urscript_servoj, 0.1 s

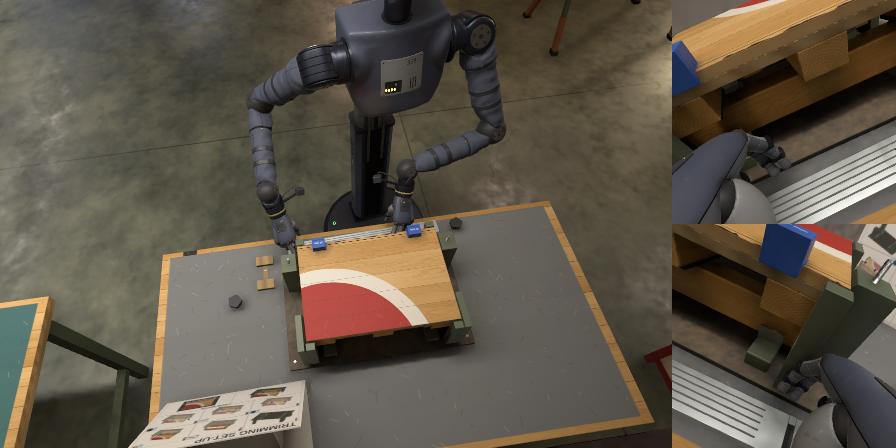R joints -42 31 19 105 62 -35 -11, 293 -397 52, 3 29 -96, 99 -12 0, 64, tips 15 7 124, 24 86 125, 5 86 125, -10 40 66, -22 39 59. L joints 23 18 -86 101 -12 -65 93, 330 -79 53, -4 -29 -96, -99 12 0, 64, tips 15 -7 125, 24 -86 125, 6 -86 125, -10 -40 66, -21 -39 60. Torso joints 853. Base. Camera 1003 -405 1339, -50 10 -86, 27 96 -5
servoj([-0.7269, 0.5457, 0.3232, 1.8258, 1.0881, -0.6181, -0.1926]) # right
rq_move(85) # right
set_thumb([0.015, 0.007, 0.124]) # right
set_index([0.024, 0.086, 0.125]) # right
set_middle([0.005, 0.086, 0.125]) # right
set_ring([-0.010, 0.040, 0.066]) # right
set_little([-0.022, 0.039, 0.059]) # right
servoj([0.3986, 0.3169, -1.5050, 1.7710, -0.2068, -1.1394, 1.6163]) # left
rq_move(85) # left
set_thumb([0.015, -0.007, 0.125]) # left
set_index([0.024, -0.086, 0.125]) # left
set_middle([0.006, -0.086, 0.125]) # left
set_ring([-0.010, -0.040, 0.066]) # left
set_little([-0.021, -0.039, 0.060]) # left
set_torso([0.853])
set_base([0.000, 0.000, 0.0000])

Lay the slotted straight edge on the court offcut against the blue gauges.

servoj([-0.6886, 0.5428, 0.2732, 1.7565, 1.1236, -0.5792, -0.2525]) # right
rq_move(97) # right
set_thumb([0.015, 0.013, 0.124]) # right
set_index([0.024, 0.081, 0.125]) # right
set_middle([0.006, 0.084, 0.126]) # right
set_little([-0.022, 0.039, 0.060]) # right
servoj([0.3816, 0.3024, -1.5038, 1.6976, -0.2324, -1.0805, 1.6333]) # left
rq_move(96) # left
set_thumb([0.015, -0.010, 0.125]) # left
set_index([0.024, -0.082, 0.125]) # left
set_middle([0.006, -0.082, 0.125]) # left
set_little([-0.021, -0.039, 0.059]) # left
set_base([0.000, 0.000, 0.0003])
